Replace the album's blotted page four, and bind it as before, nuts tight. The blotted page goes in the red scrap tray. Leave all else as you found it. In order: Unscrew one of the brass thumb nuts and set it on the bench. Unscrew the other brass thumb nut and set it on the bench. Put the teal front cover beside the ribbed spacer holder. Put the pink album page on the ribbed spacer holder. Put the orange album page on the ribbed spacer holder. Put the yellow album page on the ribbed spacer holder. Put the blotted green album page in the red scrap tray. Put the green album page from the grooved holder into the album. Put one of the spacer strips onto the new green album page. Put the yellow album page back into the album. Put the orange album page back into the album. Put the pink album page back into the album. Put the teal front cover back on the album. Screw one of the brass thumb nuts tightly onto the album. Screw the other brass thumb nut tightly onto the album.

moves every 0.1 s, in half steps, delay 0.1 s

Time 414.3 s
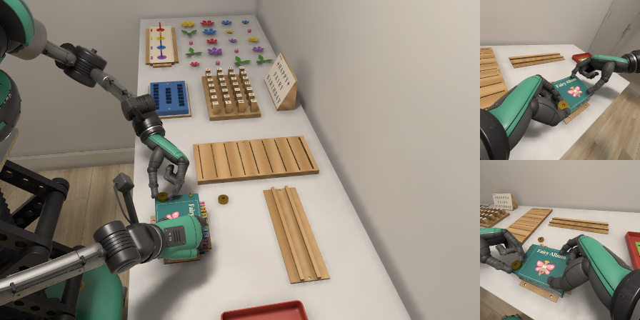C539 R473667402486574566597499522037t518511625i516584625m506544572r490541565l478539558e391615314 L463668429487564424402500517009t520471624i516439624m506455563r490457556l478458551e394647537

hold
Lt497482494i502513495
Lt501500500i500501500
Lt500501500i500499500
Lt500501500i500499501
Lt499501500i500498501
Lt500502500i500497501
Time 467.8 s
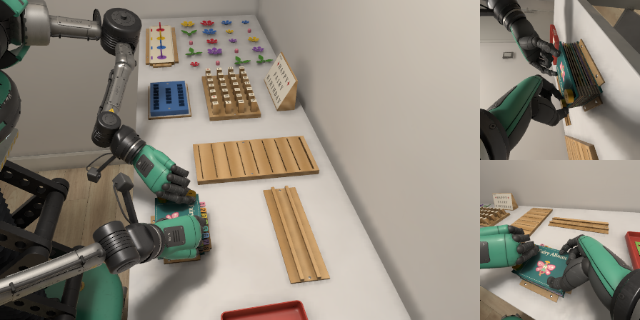C539 R473667402485574566597499522038t518511625i516583625m506544572r490541565l478539558e391615314 L477667429574564523464508593007t518468624i517436626m507455563r490457556l478459551e427615522

hold
L499504497499504502500
L498504499499516502500
L498504499499528502500
L497504501500532500500t499473489
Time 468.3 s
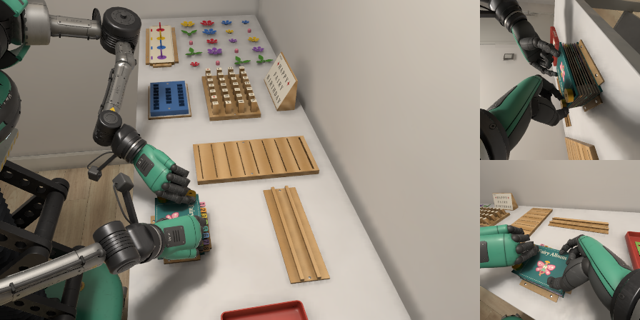C539 R473667402485574566597499522038t518510625i516583625m506544572r490541565l478539558e391615314 L477667430574564520467509594007t518468624i517436626m507455563r490457556l478459551e426614524

L497504501500534500500
L499504502499536502500
L499504502499534502500e489472524
L502504501500522500500
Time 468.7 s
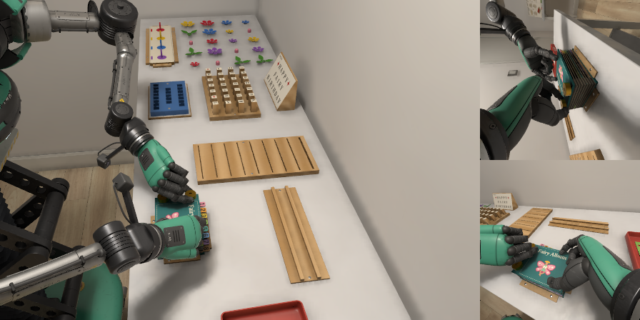C539 R473667402486574566597499522038t518511625i516584625m506544572r490541565l478539558e391615314 L476667430577564500492509599007t518468624i517437625m507455563r490457556l478459551e423609532

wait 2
Lt499479493i502520492
Lt499493498i500507498
Lt500501500i500499500
Li500498500
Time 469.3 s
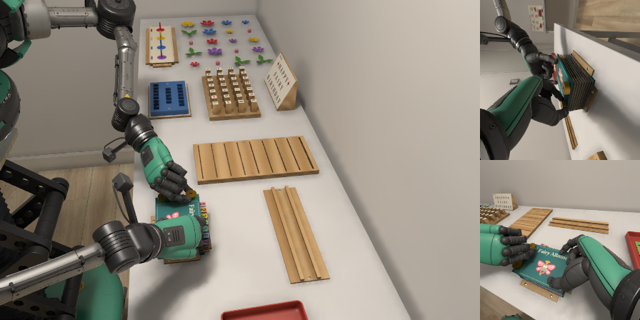C539 R473667402486574566597499522038t518511625i516584625m506544572r490541565l478539558e391615314 L476667430577564495498509600007t518469624i517438625m507455563r490457556l478459551e422608533

Lt500501500i500498500
L502504501t500501499i501497500
Lt499505500i500493501m500500502r500501501l500501501
Lt498508500i499490500m500501506r500500503l500501504
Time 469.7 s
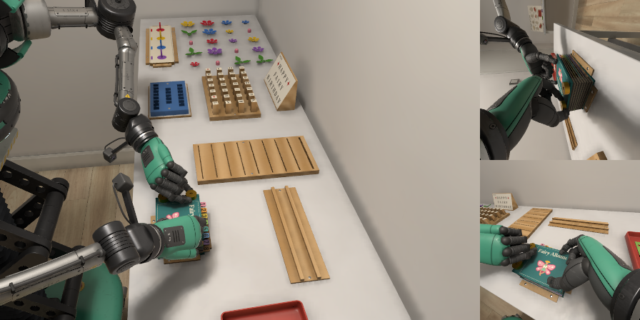C539 R473667402486574566598499522038t518511625i516584625m506544572r490541565l478539558e391615314 L476667430577564495499509600012t518472624i517436625m507455563r490457556l478459551e422608533

Li499488501r500501504l500501503
Lt498504500i498490500m500500506r500503505l501501506
L503500499499498504500t499503500i499492500m500500506r500502506
L503490497495486513500i499495500r500500504l501501504
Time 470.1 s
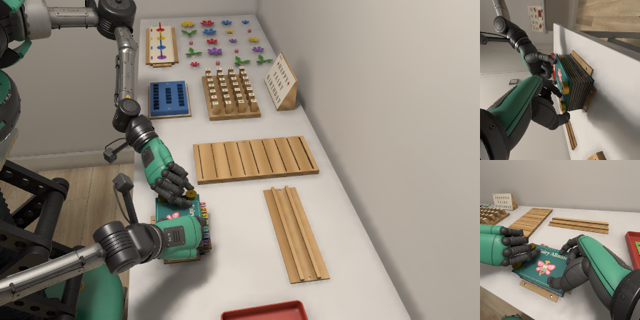C539 R473667402486574566597499522038t518511625i516584625m506544572r490541565l478539558e391615314 L476668430576565496498509600025t516479624i515423625m507456571r490460562l479461557e422608533

L505478498489472524500i500502500r500500503l500500502
L508480496484460533500i500504500r500500502
L508488496480454538500
L507494498480452539500i500502500e511506481
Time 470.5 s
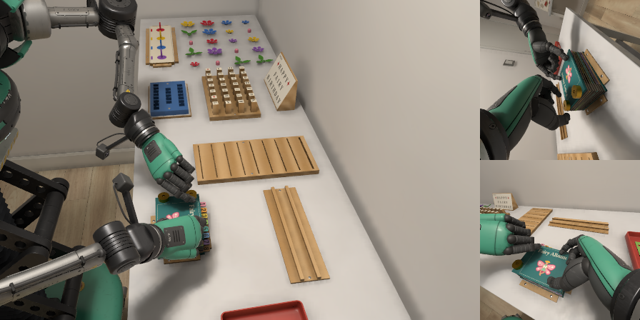C539 R473667402486574566597499522038t518511625i516584625m506544572r490541565l478539558e391615314 L477665429560580506469517593025t515481624i515425625m507456574r490459565l478461559e424608529

L509494499480452539500
L511494498480452539500
L510494497480452539500
L508496501480452539500e507506481
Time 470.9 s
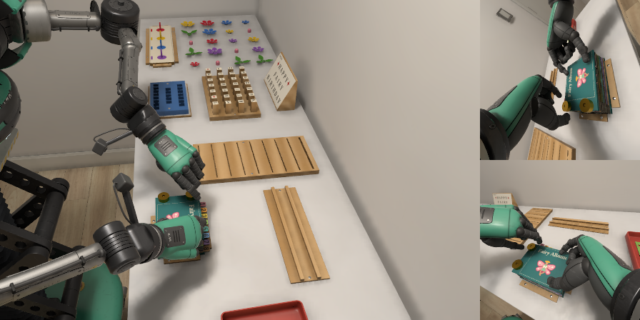C539 R473667402486574566597499522038t518511625i516584625m506544572r490541565l478539558e391615314 L478664429531595508433516573025t515481624i515425625m507456574r490459565l478461559e427610525

L510498501480454538500e506504483
L510504501482458534500e505510485
L506510500486466527500
L504508499493482514500
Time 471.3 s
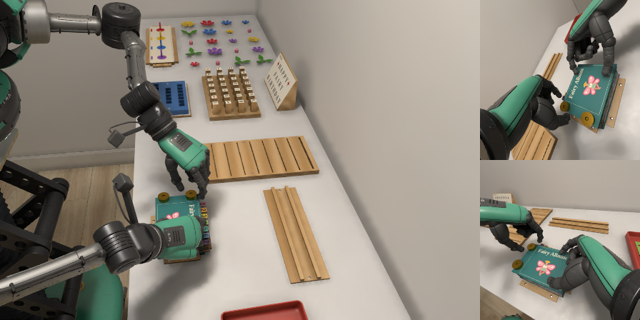C539 R473667402486574566597499522038t518511625i516584625m506544572r490541565l478539558e391615314 L478665429505600500412504547025t515481624i515425625m507456574r490459565l478461559e428612522

L502504501498494506500
hold
hold
hold
L513502500499500497500
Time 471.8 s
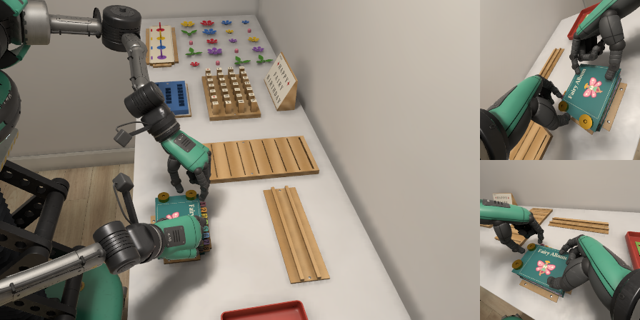C539 R473667402486574566597499522038t518511625i516584625m506544572r490541565l478539558e391615314 L478666429502600499410503544025t515481624i515425625m507456574r490459565l478461559e428612521

L523502500
L527502503
L527500507
L529500502t498496500
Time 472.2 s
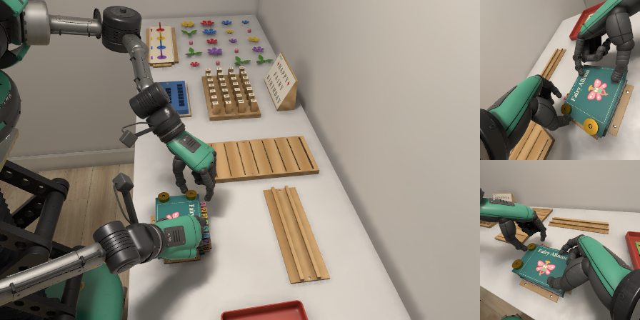C539 R473667402486574566597499522038t518511625i516584625m506544572r490541565l478539558e391615314 L482666430503600498410504544029t516485624i515425625m507456574r490459565l478461559e428612521

L529500491
L521500482t500492500
L517498481t501487500
L512498483t503481500
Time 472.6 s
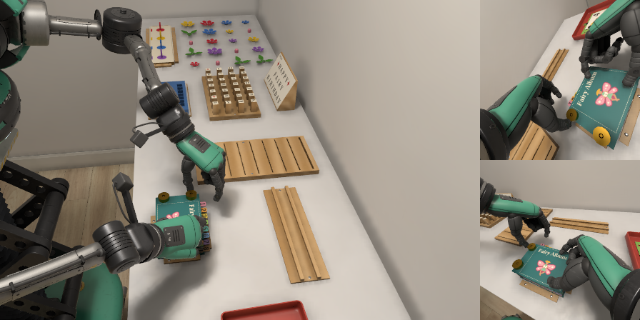C539 R473667402486574566597499522038t518511625i516584625m506544572r490541565l478539558e391615314 L487666429503600499410503544039t511495624i515425625m507456574r490459565l478461559e429612517

Lt506476499
L507500492t508472498
Lt510479497
L501500498t506492499
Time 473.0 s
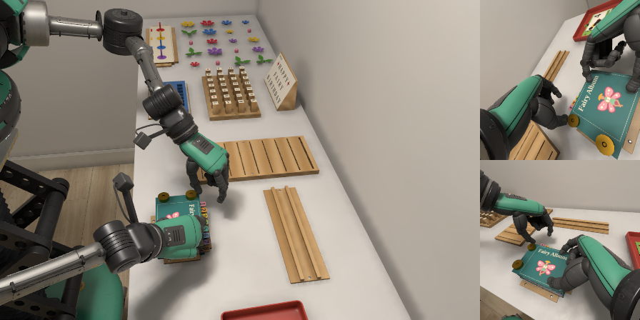C539 R473667402485574566597499522038t518511625i516583625m506544572r490541565l478539558e391615314 L488666427503600498410504544017t515473623i515425625m507456574r490459565l478461559e430612516

L507498511t500507501
L512494519503500497500t498509502i500503500
L500484513513506488500e502478505
L483478500526514475500t498503501i500503500
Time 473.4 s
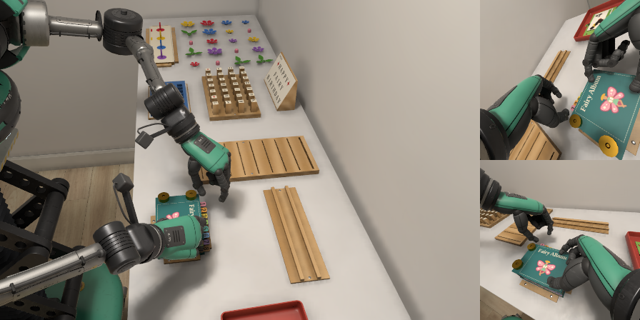C539 R473667402485574566597499522038t518511625i516584625m506544572r490541565l478539558e391615314 L490665429506600500411505545019t516476624i515427625m507456574r490459565l478461559e430610517

L470480494537518467500
L464488494546522461500
L462494493549524458500
L464496494549522458500
